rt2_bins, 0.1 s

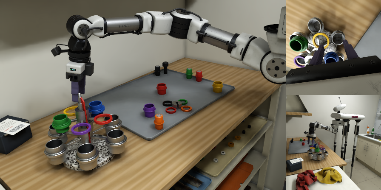R 744 403 179, 13 11 -99, 59 -81 -1, 54. Base. Camera 9 853 541, 63 -65 -41, -73 -68 -5

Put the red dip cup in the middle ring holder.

0 135 111 125 126 131 128 129 128 128 128
